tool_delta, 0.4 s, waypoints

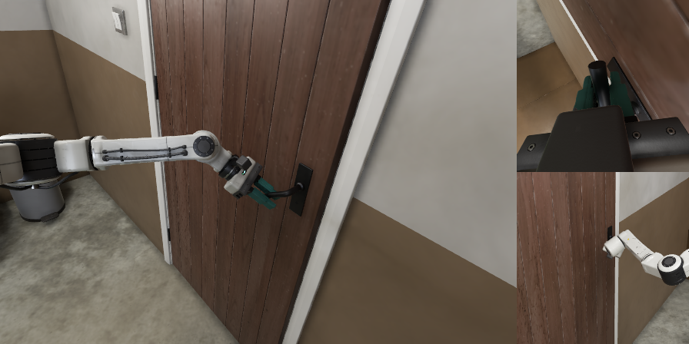R 90 477 587, 83 53 -17, 41 -37 83, 21. Camera 1442, 6 56 83, 99 -11 0

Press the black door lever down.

R498451457510514513479
